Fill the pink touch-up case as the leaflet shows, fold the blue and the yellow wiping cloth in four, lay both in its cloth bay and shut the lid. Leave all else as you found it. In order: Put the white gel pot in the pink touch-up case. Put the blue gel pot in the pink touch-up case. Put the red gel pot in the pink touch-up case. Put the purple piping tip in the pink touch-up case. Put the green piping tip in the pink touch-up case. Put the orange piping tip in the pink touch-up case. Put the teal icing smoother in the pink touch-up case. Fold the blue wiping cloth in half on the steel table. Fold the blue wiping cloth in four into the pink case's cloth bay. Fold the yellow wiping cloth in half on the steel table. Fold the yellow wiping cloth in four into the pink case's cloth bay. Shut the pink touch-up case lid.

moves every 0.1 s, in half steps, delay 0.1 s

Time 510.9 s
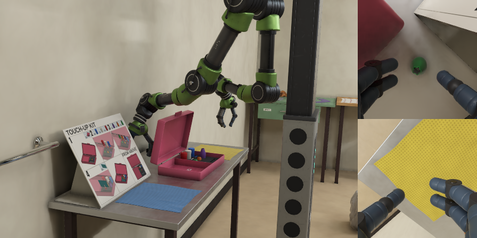C510 R565606821500600500413500450030t500475646i512523647m488523647e599554740 L460626724516597483405511471048t500533645i512468647m488468647e523539679

hold
hold
hold
R501498497
R500498496 L500498496
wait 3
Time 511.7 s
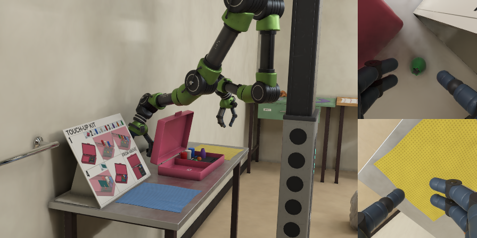C510 R565606820500600500413500450030t500475646i512523647m488523647e599554740 L460626724516597483405511470048t500533645i512468647m488468647e523539679

L501502497
L503518498
L504538500
L504554500
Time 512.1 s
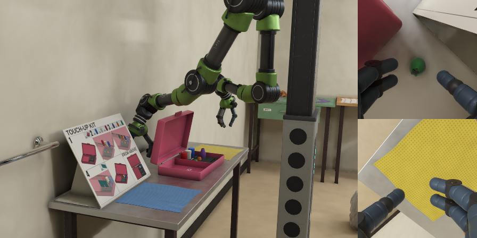C510 R565606820500600500413500450030t500475646i512523647m488523647e599554740 L460628723516597483405511470048t500533645i512468647m488468647e522538680

L503558501501500502500
L503552501
L502540499
L503524498
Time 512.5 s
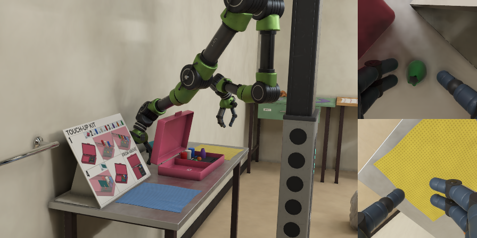C510 R565606820500600500413500450030t500475646i512523647m488523647e599554740 L460637724516597483405510470048t500533645i512468647m488468647e517532686

hold
hold
hold
hold
L501498497
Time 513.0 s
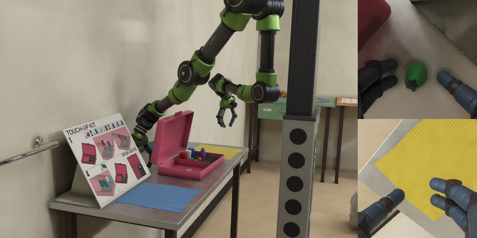C510 R565606820500600500413500450030t500475646i512523647m488523647e599554740 L460638724516597483405510470048t500533645i512468647m488468647e515531687

hold
hold
hold
Lt500496500i500504500m500504500
Lt500495500i500505500m500505500
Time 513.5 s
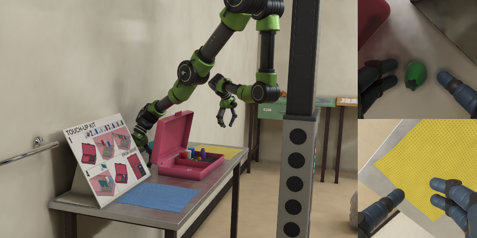C510 R565606820500600500413500450030t500475646i512523647m488523647e599554740 L460638724516597483405510470048t500533645i512468647m488468647e515530687

Li500505500m500505500
Lt500495500i500505500m500505500
Lt500495500i500505500m500505500
Lt500495500i500505500m500505500
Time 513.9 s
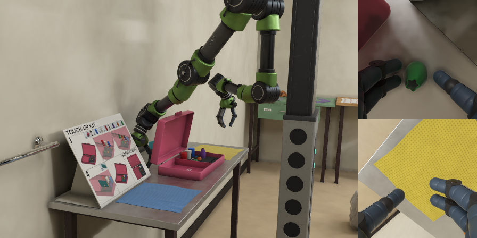C510 R565606820500600500413500450030t500475646i512523647m488523647e599554740 L460638724516597483405510470036t500527645i512474647m488474647e515530687

Lt500495500i500505500m500505500
Lt500495500i500505500m500505500
Lt500495500i500505500m500505500
Lt500495500i500505500m500505500
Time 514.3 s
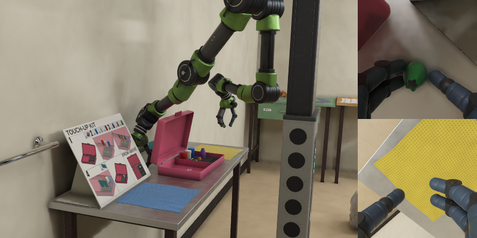C510 R565606820500600500413500450030t500475646i512523647m488523647e599554740 L460638724516597483405510470024t500521645i512480647m488480647e515530687

Lt500501500i500501500m500505500
Lt500496499i500504499m500504499
Lt500491496i500507497m500506497
Lt500487496i500508497m500507497
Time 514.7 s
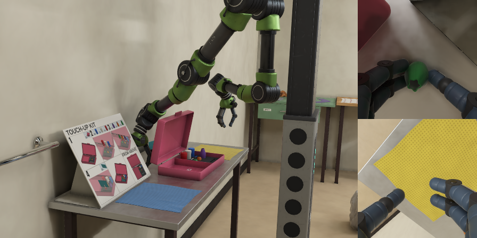C510 R565606820500600500413500450030t500475646i512523647m488523647e599554740 L460638724516597483405510470021t500520645i512482647m488482647e515530687

Lt500491497i500506498m500506498
Lt500491497i500507498
L501492497m500507498
L501474497
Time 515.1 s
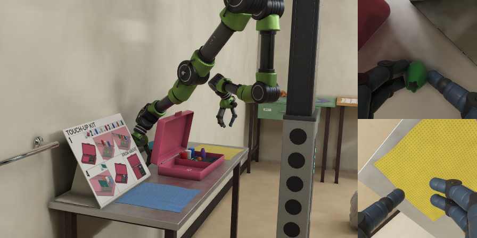C510 R565606820500600500413500450030t500475646i512523647m488523647e599554740 L460638724516597483405510470020t500519645i512482646m488482647e515530687

L502450499
L501430506503498501500
L504414519509496499500t500490496i500508497m500508497
L505402536518492499500t500489496i500509497m500509497
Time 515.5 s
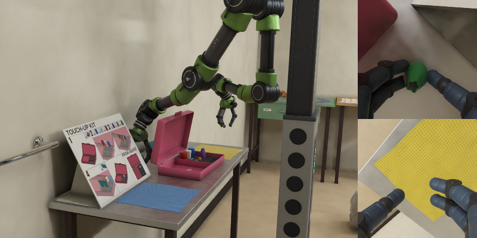C510 R565606820500600500413500450030t500475646i512523647m488523647e599554740 L460630725515598485405510470020t500519645i512482646m488482647e521537681

L510390552527490498500t500488496i500510497m500510497
L515380565533488497500
L526372573539490496500
L536366574542492492500
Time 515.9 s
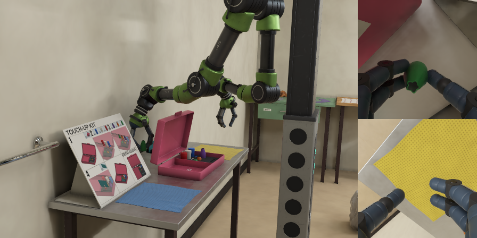C510 R565606820500600500413500450030t500475646i512523647m488523647e599554740 L461612735516599501407516466019t500519645i512482646m488482647e526541676

L546362571543494491500
L557362566542498489500
L566364561544500488500
L576368555540504486500
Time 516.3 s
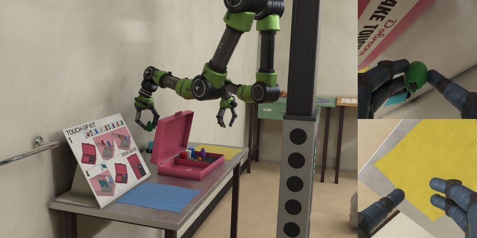C510 R565606820500600500413500450030t500475646i512523647m488523647e599554740 L469591747520595524409527469019t500519645i512482646m488482647e530544674

L585372550539506484500
L595378544536508482500
L605388541533510481500
L616402536528512477500
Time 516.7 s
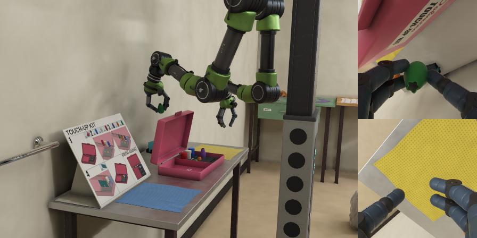C510 R565606820500600500413500450030t500475646i512523647m488523647e599554740 L483572755528587541411539479019t500519645i512482646m488482647e533546672

L628420532523514475500
L640448522513514474500
L650478512500514477500
L649512497490512483500
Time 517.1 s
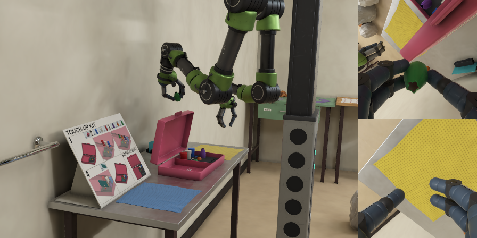C510 R565606820500600500413500450030t500475646i512523647m488523647e599554740 L503562760542579546415552489019t500519645i512482646m488482647e538547671

L637540480481510491500
L616560465476508498500
L595572452471506505500
L576578444469506511500
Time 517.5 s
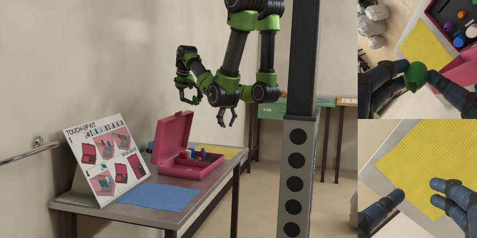C510 R565606820500600500413500450030t500475646i512523647m488523647e599554740 L523570756546582535416553486019t500519645i512482646m488482647e545550667

L563586438466504517500
L551598433462504522500
L539614431456504528500
L520628440454504532500
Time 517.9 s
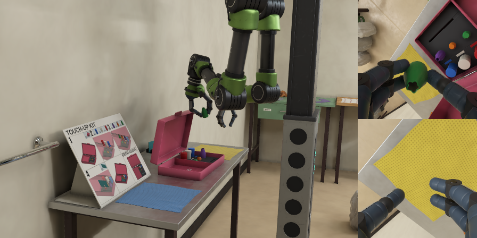C510 R565606820500600500413500450030t500475646i512523647m488523647e599554740 L531585746537591517411540479019t500519645i512482646m488482647e551552662

L503636457453506534500
L486634476456506532500
L474624495462506527500
L466610506470504520500
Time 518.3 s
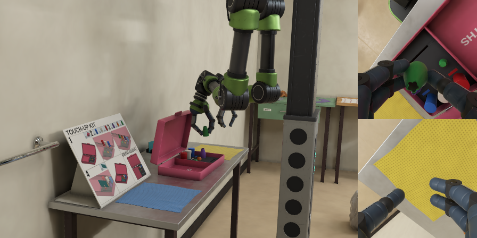C510 R565606820500600500413500450030t500475646i512523647m488523647e599554740 L530606741522597493405520474019t500519645i512482646m488482647e552551665

L463598512479504515500
L462588515485502511500
L461584513
L468568512
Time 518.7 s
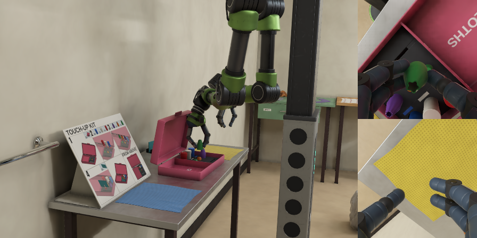C510 R565606820500600500413500450030t500475646i512523647m488523647e599554740 L524621743516597482404511474019t500519645i512482646m488482647e550548675

L478544506
hold
hold
hold
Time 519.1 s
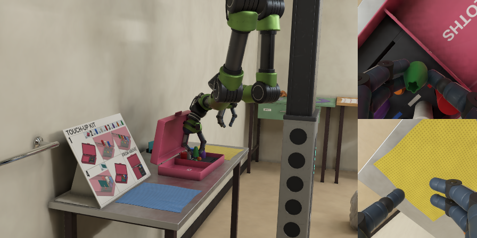C510 R565606820500600500413500450030t500475646i512523647m488523647e599554740 L521626744515597482404510474019t500519645i512482646m488482647e549546678

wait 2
L501504497504500500500
L499508498509500499500
L499512498512500500500
L499512498513500499500
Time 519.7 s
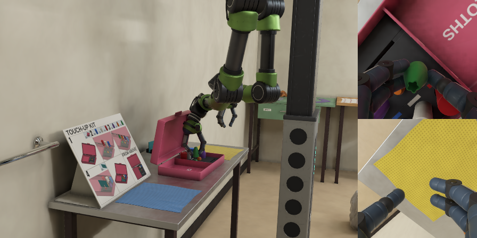C510 R565606820500600500413500450030t500475646i512523647m488523647e599554740 L521627744515598484404511474019t500519645i512482646m488482647e549547676

L499514498512500500500m500511496
L501514497
L501514497
L502514499
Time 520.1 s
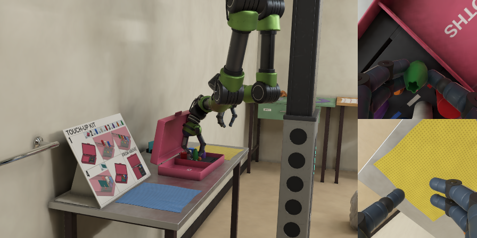C510 R565606820500600500413500450030t500475646i512523647m488523647e599554740 L521629744515598490404512475019t500519645i512482646m488483646e549548674

L501516497
L502516499
L501516497
L501514497
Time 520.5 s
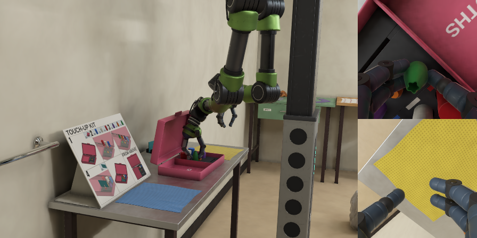C510 R565606820500600500413500450030t500475646i512523647m488523647e599554740 L521632745515598490404512475019t500519645i512482646m488483646e549547675

L501514497
L501512497
hold
L501498497
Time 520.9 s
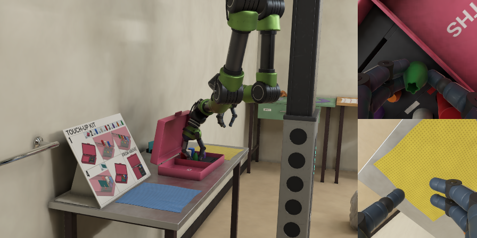C510 R565606820500600500413500450030t500475646i512523647m488523647e599554740 L521634745515598490404512475019t500518645i512482646m488483646e549547676

hold
hold
hold
hold
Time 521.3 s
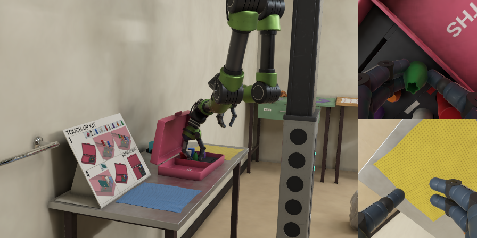C510 R565607820500600500413500450030t500475646i512523647m488523647e599554740 L521634745515598490404512475019t500518645i512482646m488483646e549547676

hold
Rt500498500i500503500m500503500 Lt500491497i500508497m500509497
Rt500491500i500509500m500509500 Lt500497499i500503499m500503499
L502500499t500501500i500499500m500499500
Lt500502500i500498500m500498500
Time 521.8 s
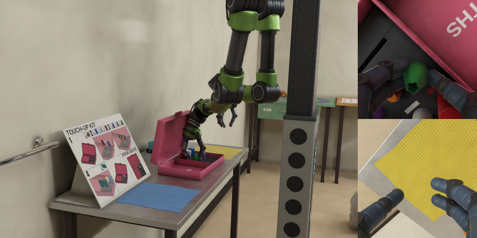C510 R565606820500600500413500450040t500471646i512528647m488528647e599554740 L521634745515598490404512475020t500519645i512482646m488482647e549547676

Lt500503500i500497500m500497500
Lt500504500i500496500m500496500
Lt500505500i500495500m500495500
hold
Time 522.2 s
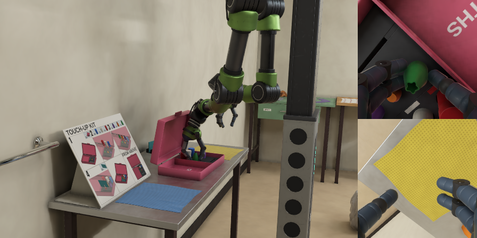C510 R565606820500600500413500450048t500467646i512532647m488532647e599554740 L521634745515598490404512475028t500523645i512478647m488478647e549547676

hold
hold
R497500499500498500500 L501496497
R475506512499482498500 L504472495
R446516527499460494500 L509442492
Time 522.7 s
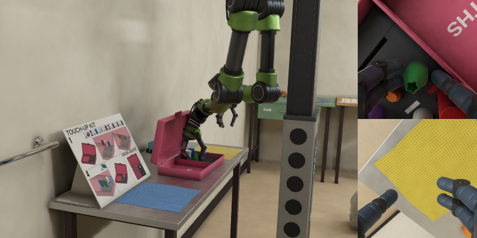C510 R565607820500600500414500450048t500467646i512532647m488532647e599554741 L521634745515598490404512475034t500526645i512475647m488475647e549547675

R422524541498442492500 L511410491502506503500
R409526546498434489500 L510388494502512508500
R405528548497430490500 L506370494505522513500
R404528547497430490500 L501358495506528518500
